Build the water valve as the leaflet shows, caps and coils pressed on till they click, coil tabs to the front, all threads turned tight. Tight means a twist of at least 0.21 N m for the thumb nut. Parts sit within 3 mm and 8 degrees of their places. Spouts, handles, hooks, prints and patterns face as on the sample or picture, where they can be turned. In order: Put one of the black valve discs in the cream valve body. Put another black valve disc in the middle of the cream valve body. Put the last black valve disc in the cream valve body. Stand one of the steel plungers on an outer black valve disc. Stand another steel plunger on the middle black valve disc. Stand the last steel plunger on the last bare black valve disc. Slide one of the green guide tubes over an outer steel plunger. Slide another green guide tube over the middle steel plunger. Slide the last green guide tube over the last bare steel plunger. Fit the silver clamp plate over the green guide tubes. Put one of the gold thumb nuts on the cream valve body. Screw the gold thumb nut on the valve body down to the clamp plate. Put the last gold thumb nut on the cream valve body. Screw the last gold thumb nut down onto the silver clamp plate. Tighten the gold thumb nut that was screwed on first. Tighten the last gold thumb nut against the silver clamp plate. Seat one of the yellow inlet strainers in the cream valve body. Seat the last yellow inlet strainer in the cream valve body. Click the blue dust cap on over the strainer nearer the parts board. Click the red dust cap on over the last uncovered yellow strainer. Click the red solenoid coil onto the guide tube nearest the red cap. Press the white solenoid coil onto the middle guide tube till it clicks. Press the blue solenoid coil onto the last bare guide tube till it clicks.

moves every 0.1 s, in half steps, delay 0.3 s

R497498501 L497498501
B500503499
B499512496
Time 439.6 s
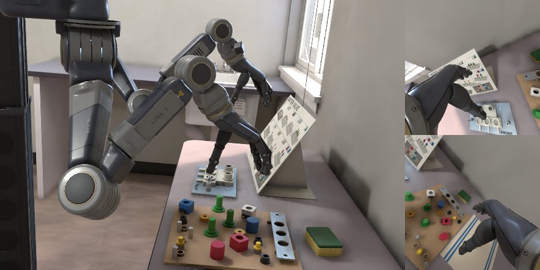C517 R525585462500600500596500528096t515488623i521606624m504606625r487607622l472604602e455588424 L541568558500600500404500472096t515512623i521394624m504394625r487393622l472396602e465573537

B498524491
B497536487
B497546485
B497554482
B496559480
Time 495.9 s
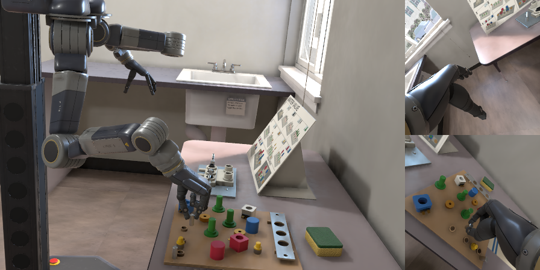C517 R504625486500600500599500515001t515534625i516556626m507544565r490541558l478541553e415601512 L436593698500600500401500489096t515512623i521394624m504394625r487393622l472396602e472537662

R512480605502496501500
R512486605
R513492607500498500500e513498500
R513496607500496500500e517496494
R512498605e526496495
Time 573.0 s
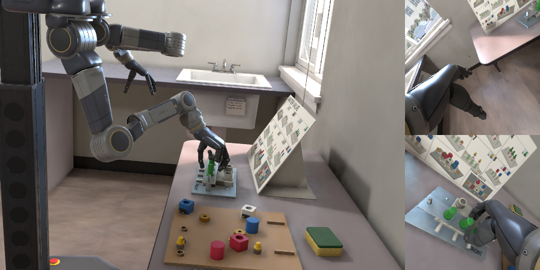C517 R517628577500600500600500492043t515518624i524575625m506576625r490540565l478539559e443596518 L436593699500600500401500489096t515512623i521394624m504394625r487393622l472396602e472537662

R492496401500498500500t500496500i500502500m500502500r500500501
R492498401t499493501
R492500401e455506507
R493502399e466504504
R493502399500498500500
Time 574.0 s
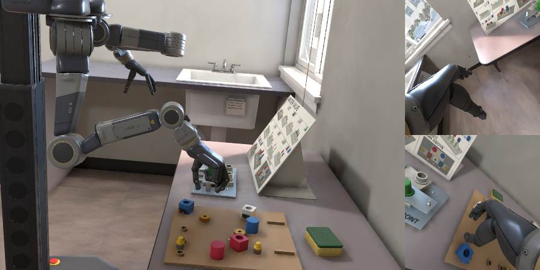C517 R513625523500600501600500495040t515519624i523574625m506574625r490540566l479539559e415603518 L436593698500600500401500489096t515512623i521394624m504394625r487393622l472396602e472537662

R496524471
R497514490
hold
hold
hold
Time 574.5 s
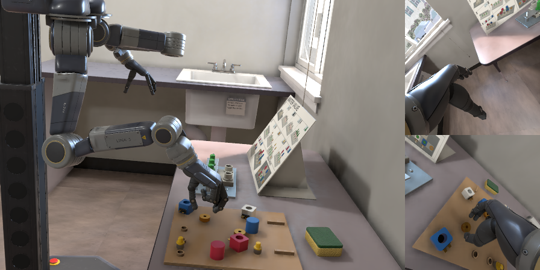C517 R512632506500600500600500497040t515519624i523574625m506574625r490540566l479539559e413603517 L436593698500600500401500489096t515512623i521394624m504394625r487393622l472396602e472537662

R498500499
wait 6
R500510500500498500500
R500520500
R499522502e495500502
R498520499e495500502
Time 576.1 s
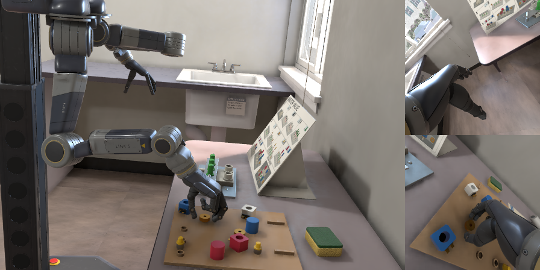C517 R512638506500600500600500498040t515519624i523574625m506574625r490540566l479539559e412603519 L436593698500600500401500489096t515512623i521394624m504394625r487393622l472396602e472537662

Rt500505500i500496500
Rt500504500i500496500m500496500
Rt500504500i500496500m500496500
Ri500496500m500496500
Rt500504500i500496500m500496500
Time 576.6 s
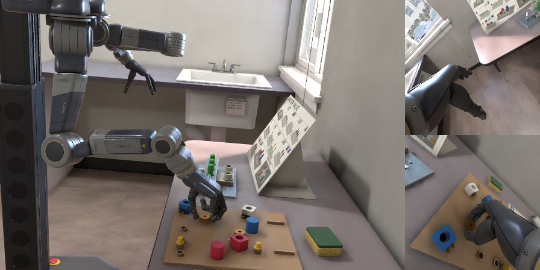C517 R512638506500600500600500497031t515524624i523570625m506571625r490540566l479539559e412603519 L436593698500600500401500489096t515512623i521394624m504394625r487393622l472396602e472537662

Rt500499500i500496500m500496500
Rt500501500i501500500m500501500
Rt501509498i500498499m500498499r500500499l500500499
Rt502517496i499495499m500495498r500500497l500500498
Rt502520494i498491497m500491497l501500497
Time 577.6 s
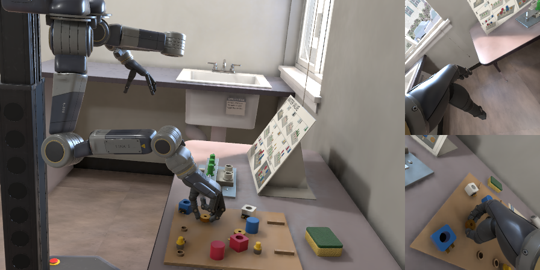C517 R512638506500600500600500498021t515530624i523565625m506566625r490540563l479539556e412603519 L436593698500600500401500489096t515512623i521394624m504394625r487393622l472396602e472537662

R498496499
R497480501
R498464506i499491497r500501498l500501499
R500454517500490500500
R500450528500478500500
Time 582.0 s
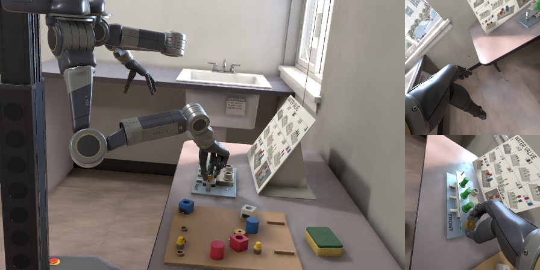C517 R514628556500600500560500580020t515529624i524564625m506565625r490543556l478541551e433595502 L436593698500600500401500489096t515512623i521394624m504394625r487393622l472396602e472537662

R498502499500546500500
R498502499500590500500
R498502499500606500500
R498502499499606502500e476520557
R499502497499604502500
R497502497498600499500t502517495m500491497
R497500497499572497500t501508498i499496499m500496499
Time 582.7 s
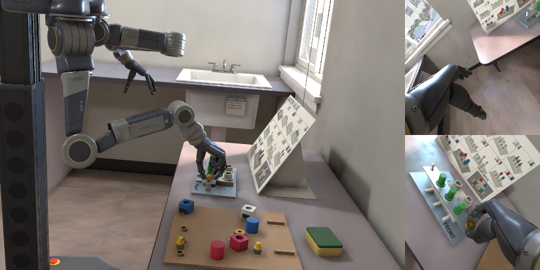C517 R514628557500600500595500530020t515529624i524564625m506566625r490543556l478541551e424601513 L436593699500600500401500489096t515512623i521394624m504394625r487393622l472396602e472537662

Rt499500500i500501500m500501500
R497500497500508500500t500498500i500502500m500502500
Rt500497500i500503500m500503500
Rt500496500i500503500m500503500
R499500497t500492500i499508500m500508500r500499502l500499502
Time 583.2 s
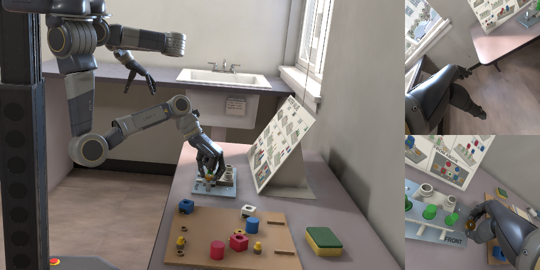C517 R514628557501600500595500470023t514528624i525565625m506567625r490543556l478541551e428601519 L436593699500600500401500489096t515512623i521394624m504394625r487393622l472396602e472537662

Rm500505500r500498506l501497503
Rr500499504l501498505
Rr500497504
Rr500498504
R505500498l500500502
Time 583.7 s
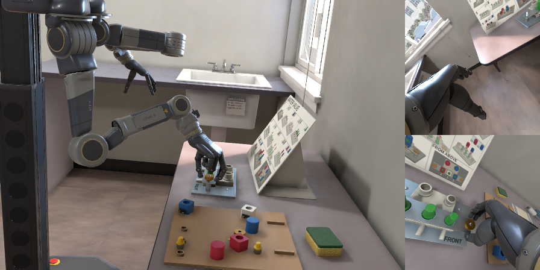C517 R514628556500600500595500469039t514520624i524574625m506575625r490541560l479539554e428601519 L436593698500600500401500489096t515512623i521394624m504394625r487393622l472396602e472537662

R517500496
R525500503r500500502l500500502
R528500517e552484487
R536498513t501502500r500501501l500500502
R542498496500500500500t502505500r500501501
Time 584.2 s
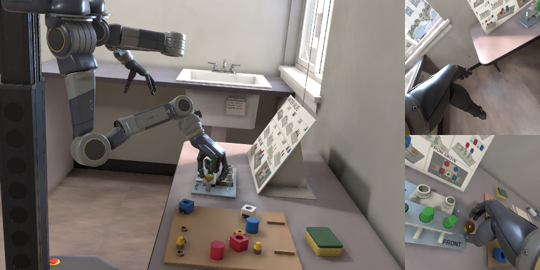C517 R517629556500600500595500469041t514518624i524575625m506575625r490539564l478539558e430601518 L436593699500600500401500489096t515512623i521394624m504394625r487393622l472396602e472537662

R536498477t501507500
R521498461t498508499
R499498457t496507499
R476500461t494504499
R461502479t494500500
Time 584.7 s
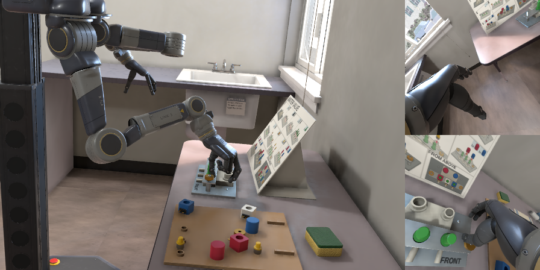C517 R526629556500600500595500470043t520517625i524575625m506575625r490540566l478539560e441597515 L436593699500600500401500489096t515512623i521394624m504394625r487393622l472396602e472537662

R453502500t495496500
R460502521t497492501
R473502537t500490501
R495502541t503490502
R518502537t507494501
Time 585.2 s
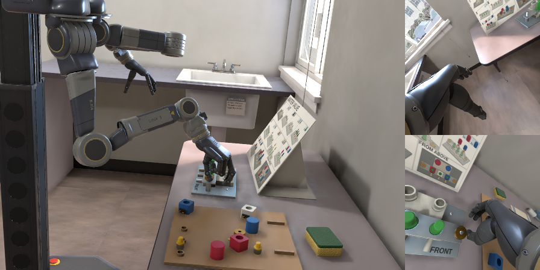C517 R519628550500600500595500469033t511527623i524575625m506575625r490540566l478539560e432600516 L436593698500600500401500489096t515512623i521394624m504394625r487393622l472396602e472537662

R533500519t508499501e551480489
R541498498t508504500
R536498479t505508500
R522498463t501511500
R499498457t497510500
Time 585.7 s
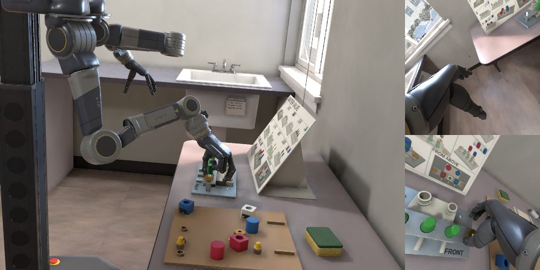C517 R522629558500600500595500470050t515509625i524575625m506575625r490540566l478539560e438598516 L436593699500600500401500489096t515512623i521394624m504394625r487393622l472396602e472537662

R477500459t493507499
R461502479t491502499
R453502500t492496500
R460502521t495492501
R473504537t498489502
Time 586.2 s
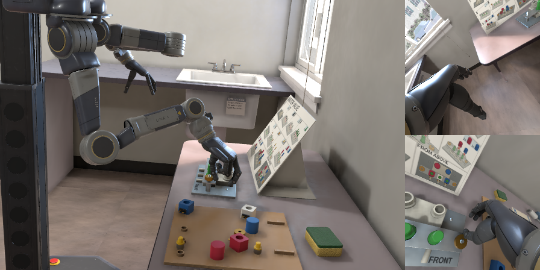C517 R524629550500600500595500469033t519527623i524575625m506575625r490540566l478539560e437598514 L436593699500600500401500489096t515512623i521394624m504394625r487393622l472396602e472537662

R495502543t502489502
R516502538t507492501
R533500519t509498501
R543498499t509504500e545482487
R536498479t506508500e527486485
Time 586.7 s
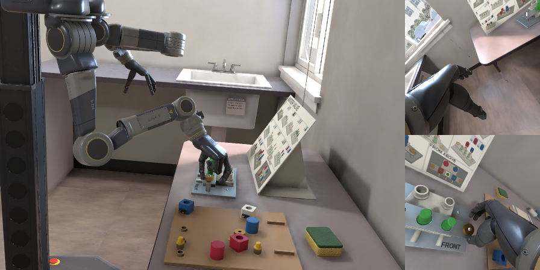C517 R518629556500600500595500470045t507514624i524575625m506575625r490540566l478539560e432600517 L436593698500600500401500489096t515512623i521394624m504394625r487393622l472396602e472537662

R521498461t502511500
R499498457t498510499
R478500462t493507499
R461502479t491502500
R453502500t491496501
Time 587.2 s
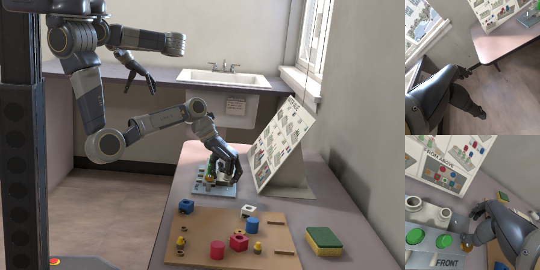C517 R527629554500600500595500469042t524518625i524575625m506575625r490540566l478539560e440597515 L436593699500600500401500489096t515512623i521394624m504394625r487393622l472396602e472537662

R458504521t493492501
R471504538t497488501
R478502537t501488501
R478498524t506491501
R486496510t506497501
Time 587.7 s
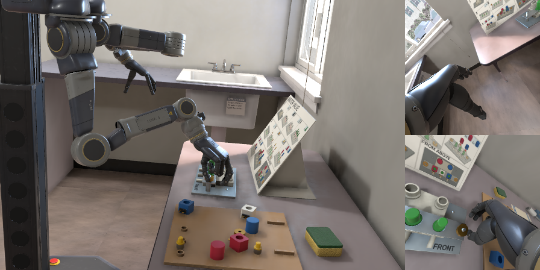C517 R518629552500600500595500469034t509526623i524575625m506575625r490540566l478539560e431600516 L436593698500600500401500489096t515512623i521394624m504394625r487393622l472396602e472537662

R494498500t503501501
Rt502503500
Rt501503500
hold
hold
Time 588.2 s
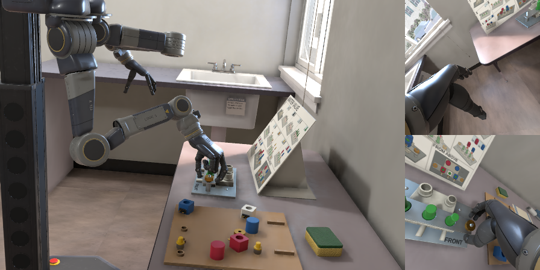C517 R515629556500600500595500470044t514516625i524575625m506575625r490540566l478539560e429601518 L436593699500600500401500489096t515512623i521394624m504394625r487393622l472396602e472537662

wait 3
R498484493
R502470484t500501500i500499500m500499500
R510462461e513492481
R517462436e509492476
R520470418e500494477
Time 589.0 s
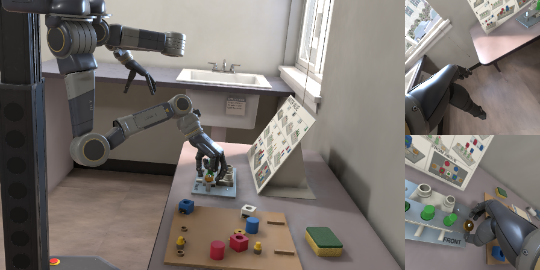C517 R515627555500600500595500470041t515518624i524575625m506575625r490540566l478539560e430601518 L436593699500600500401500489096t515512623i521394624m504394625r487393622l472396602e472537662

R524480408m500501500e498496478
R527486405e498494476
R528492404e501492475
R526496403500502500500e502490473
R525500405e504488472
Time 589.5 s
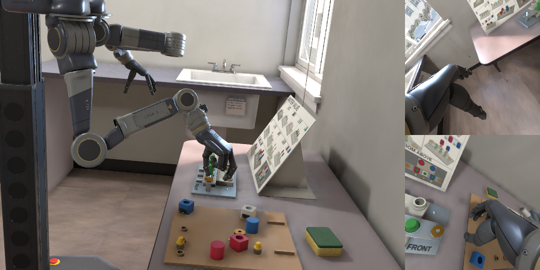C517 R521619536500600500595500470040t515519624i524574625m506574625r490540566l478539560e430599512 L436593698500600500401500489096t515512623i521394624m504394625r487393622l472396602e472537662

R527504405e505486470
R527508405e507486470
R524516407e507486470
R523526410e505486474
R520538424e504490482
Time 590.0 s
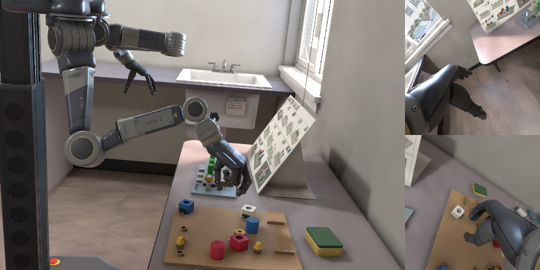C517 R528619509499600500595501469040t515519624i524574625m506575625r490540566l478539560e431596505 L436593698500600500401500489096t515512623i521394624m504394625r487393622l472396602e472537662

R515548442499502497500e502494490
R508544467
R503532486
R499518497
hold
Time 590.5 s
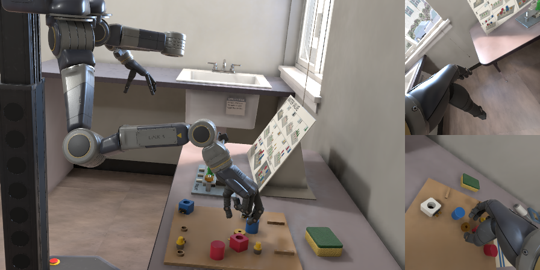C517 R534629489500600500595500468040t515519624i524574625m506575625r490540566l478539560e432593499 L436593698500600500401500489096t515512623i521394624m504394625r487393622l472396602e472537662

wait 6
R497498501
hold
hold
hold
hold
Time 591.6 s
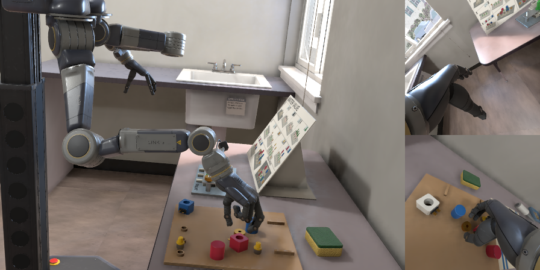C517 R534633488500600500595500468040t515519624i524574625m506575625r490540566l478539560e432594499 L436593698500600500401500489096t515512623i521394624m504394625r487393622l472396602e472537662

hold
R500510500
R500520500
R498522499
R497520501
R497512501
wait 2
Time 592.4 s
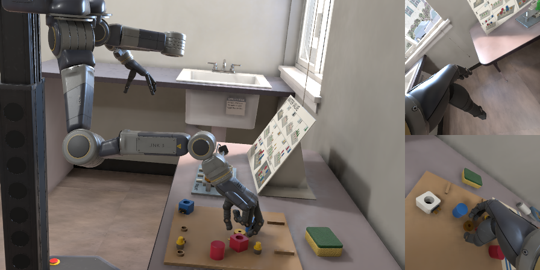C517 R535636488500600500595500468040t515519624i524574625m506575625r490540566l478539560e432594500 L436593698500600500401500489096t515512623i521394624m504394625r487393622l472396602e472537662

Rt500504500i500496500m500496500
Rt500505500i500495500m500495500
Rt500505500i500495500m500495500
Rt500505500i500495500m500495500
Rt500504500i500495500m500495500
Rt500504500i500495500m500495500
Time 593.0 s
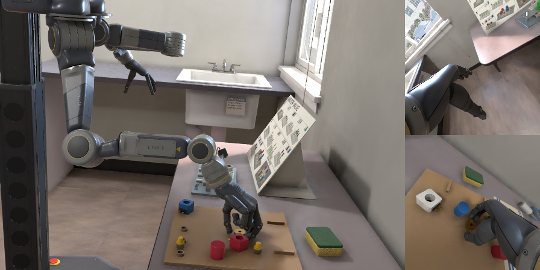C517 R534638488500600500595500468034t515522624i524571625m506572625r490540566l478539560e431594501 L436593698500600500401500489096t515512623i521394624m504394625r487393622l472396602e472537662

Rt500502500i500495500m500495500
Rt500504499i500498499m500498499
Rt501513497i499496499m500496498r500500498l501500498
Rt502520494i499493498m500493497r500500497
Rt502521493i498491497m500491496r500500497l501501497
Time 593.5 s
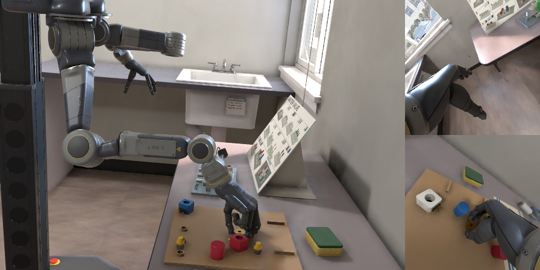C517 R534638488500600500595500468024t515526625i524564626m506565626r490540566l478539560e431594501 L436593698500600500401500489096t515512623i521394624m504394625r487393622l472396602e472537662

Ri498489497m500489496r500500497
Rt501519494r500500497l501500497
Rm499489496r500500497l500500498
Rr500500497l500500498
R498496499r500500497l500500498
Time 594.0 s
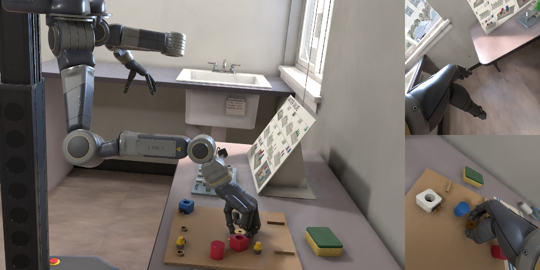C517 R534638488500600500595500468021t515529624i524564625m507565625r490540563l479540557e431594501 L436593698500600500401500489096t515512623i521394624m504394625r487393622l472396602e472537662

R497480501
R499458504r500501498l500501498
R496436518500494500500
R493422536500488500500
R492428557500478500500r499501499l500501499e509490486
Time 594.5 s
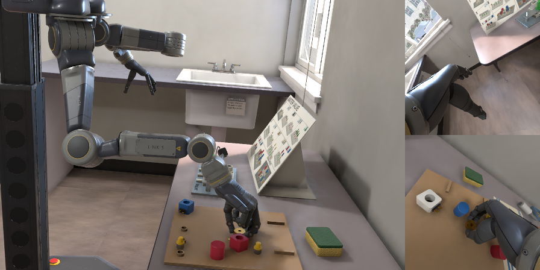C517 R534636488500600500595500468021t515529624i523564626m506565625r490540559l479540553e431594501 L436593698500600500401500489096t515512623i521394624m504394625r487393622l472396602e472537662

R488444577499468502500e509492488
R485466592499466502500e506500500
R484484605502466501500r500501499e504506512
R483494609502468501500e505506515
R483498607500468500500e508504514
